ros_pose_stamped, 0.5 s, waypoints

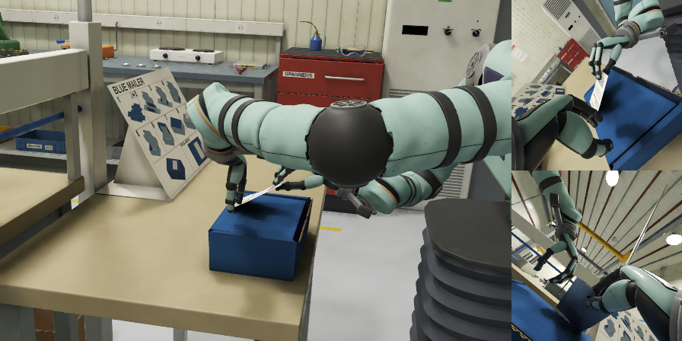R 466 -2 928, 87 21 -45, 46 0 89, 0, tips 13 36 105, 18 46 105, 3 44 106. L 529 104 921, 0 -1 -100, -5 100 -1, 31, tips 12 -18 104, 18 -61 105, 4 -61 106. Base. Camera 311 983 1255, 19 -94 -29, -98 -22 4
right_pose: {position: {x: 0.4658, y: -0.0019, z: 0.9281}, orientation: {x: 0.560, y: 0.642, z: 0.429, w: 0.300}}
right_gripper: {position: 0.0000}
right_thumb: {thumb_x: 0.0133, thumb_y: 0.0363, thumb_z: 0.1048}
right_index: {index_x: 0.0182, index_y: 0.0456, index_z: 0.1053}
right_middle: {middle_x: 0.0033, middle_y: 0.0439, middle_z: 0.1055}
left_pose: {position: {x: 0.5291, y: 0.1036, z: 0.9213}, orientation: {x: -0.024, y: 1.000, z: -0.003, w: 0.001}}
left_gripper: {position: 0.0306}
left_thumb: {thumb_x: 0.0122, thumb_y: -0.0176, thumb_z: 0.1040}
left_index: {index_x: 0.0178, index_y: -0.0606, index_z: 0.1054}
left_middle: {middle_x: 0.0036, middle_y: -0.0611, middle_z: 0.1056}
base: {forward: 0.0000, left: 0.0000, turn_left: 0.000}

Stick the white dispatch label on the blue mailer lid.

right_pose: {position: {x: 0.4548, y: -0.0016, z: 0.9123}, orientation: {x: 0.551, y: 0.637, z: 0.439, w: 0.314}}
right_thumb: {thumb_x: 0.0133, thumb_y: 0.0458, thumb_z: 0.1015}
right_index: {index_x: 0.0176, index_y: 0.0398, index_z: 0.1032}
right_middle: {middle_x: 0.0037, middle_y: 0.0406, middle_z: 0.1041}
left_pose: {position: {x: 0.5289, y: 0.1034, z: 0.9212}, orientation: {x: -0.024, y: 1.000, z: -0.003, w: 0.001}}
left_thumb: {thumb_x: 0.0121, thumb_y: -0.0172, thumb_z: 0.1041}
left_index: {index_x: 0.0181, index_y: -0.0614, index_z: 0.1054}
left_middle: {middle_x: 0.0036, middle_y: -0.0610, middle_z: 0.1057}
